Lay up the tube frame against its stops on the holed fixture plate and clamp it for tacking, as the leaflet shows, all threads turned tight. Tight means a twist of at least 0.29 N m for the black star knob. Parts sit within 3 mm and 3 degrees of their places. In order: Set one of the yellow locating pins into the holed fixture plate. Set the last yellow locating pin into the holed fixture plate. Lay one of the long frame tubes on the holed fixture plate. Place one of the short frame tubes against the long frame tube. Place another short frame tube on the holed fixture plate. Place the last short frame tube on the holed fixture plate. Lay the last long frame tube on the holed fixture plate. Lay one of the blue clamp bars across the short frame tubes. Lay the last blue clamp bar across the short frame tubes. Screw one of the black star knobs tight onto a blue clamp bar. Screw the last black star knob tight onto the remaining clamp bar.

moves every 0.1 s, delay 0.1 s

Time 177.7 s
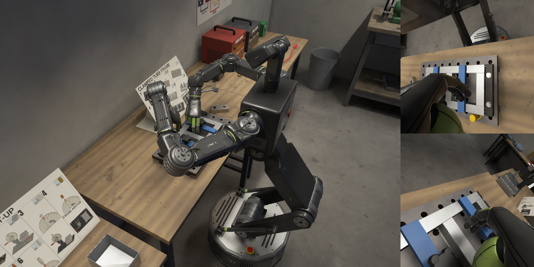C541 R493741545499600499491499400066t509509624i524590625m506590625r490540566l478539559e540695628 L459707495458590511410460481064t515493624i524414626m506414625r490459566l478461560e479679424

R521500501t506492500
R520500494t508496500
R516499487t509499501
R510499482t509502501
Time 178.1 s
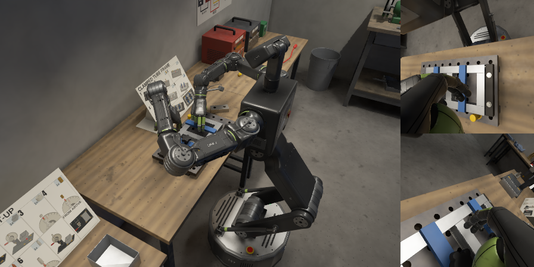C541 R500741547499600500491500400078t509498623i524590625m506590625r490540566l478539559e545695631 L459706495457590511410460481064t515493624i524414626m506414625r490459566l478461560e479679423

R502499480t507504501
R495499481t504507501
R488499486t501508501
R485499491t497509501
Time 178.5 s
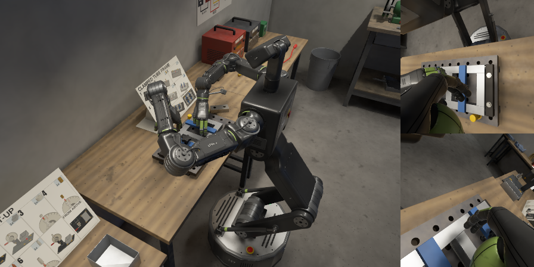C541 R502741539500600500491500400079t520496624i524590625m506590625r490540566l478539559e540695627 L459707495457590511410460481064t515493624i524414626m506414625r490459566l478461560e479679423

R489499496t494508500e493499493
Rt492506500e497497497
Rt492503500
Rt492500500
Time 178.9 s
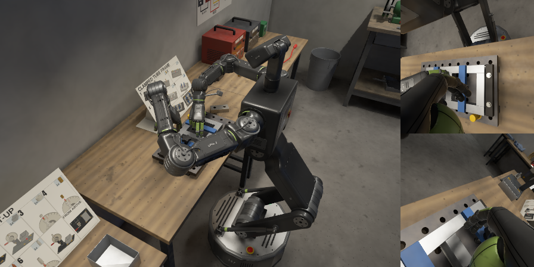C541 R497741536500600500491500400070t521505625i524590625m506590625r490540566l478539559e537694624 L459707494458590511410460481064t515493624i524414626m506414625r490459566l478461560e479679424

Rt493499500
Rt494497499
R499499502t497504499i500495500m500495500
R493499506t499504500
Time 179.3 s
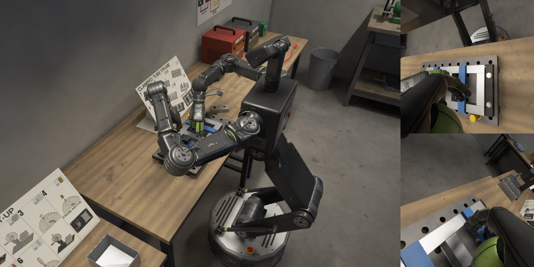C541 R497741536500600500491500400068t515507625i524590625m506590625r490540566l478539559e537694624 L459707495457590511410460481064t515493624i524414626m506414625r490459566l478461560e479679424

R487499510t500505500i500495500m500495500
R487500516t500504500i500495500m500495500
R492500521t499503500i500495500m500495500
R500500523t499503500i500495500m500495500
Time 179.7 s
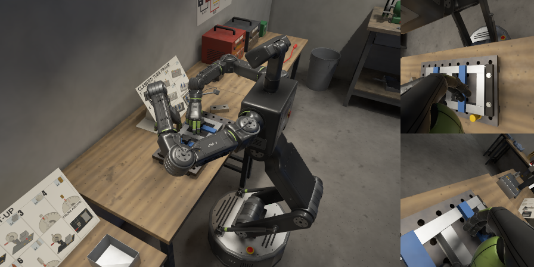C541 R493741540500600500491500400054t516516624i524584625m506585625r490540566l478539559e537695625 L459707494457590511410460481064t515493624i524414626m506414625r490459566l478461560e479679424

R507500523t499502500i500495500m500495500
R513500519t501501500i500495500m500495500
R517500515t503501501i500495500m500495500
R519500509t505496501i500495500m500495500
